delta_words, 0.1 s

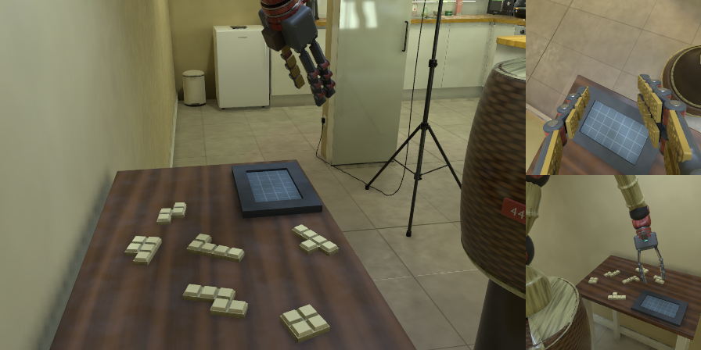R 92 182 891, 33 82 47, 60 20 -77, 63. Camera 414, 0 39 92, 100 1 0

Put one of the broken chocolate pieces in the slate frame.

R left 20 down 1 near 27 tipnear 7 cw 10 tipleft 13 close 27
